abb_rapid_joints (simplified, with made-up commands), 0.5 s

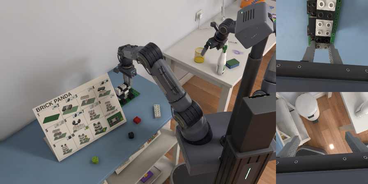R joints -11 21 16 96 -32 53 20, 509 -82 218, 36 13 -92, 33 -95 -1, 110. L joints 22 26 -3 85 -19 62 108, 464 436 102, 0 0 -100, 82 57 0, 30. Torso joints 413. Base. Camera -792 570 1193, 72 -11 -68, -18 -98 -3
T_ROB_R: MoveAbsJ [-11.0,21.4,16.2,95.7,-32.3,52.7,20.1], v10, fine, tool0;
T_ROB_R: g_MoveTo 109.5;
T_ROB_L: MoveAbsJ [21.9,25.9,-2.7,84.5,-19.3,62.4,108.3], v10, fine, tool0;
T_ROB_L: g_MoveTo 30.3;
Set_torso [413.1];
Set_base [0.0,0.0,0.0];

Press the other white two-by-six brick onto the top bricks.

T_ROB_R: MoveAbsJ [-11.0,21.3,16.2,95.8,-32.3,52.7,20.1], v10, fine, tool0;
T_ROB_L: MoveAbsJ [21.6,25.3,-2.7,84.2,-19.2,63.3,108.3], v10, fine, tool0;
T_ROB_L: g_MoveTo 40.3;
Set_base [0.1,-0.1,0.0];
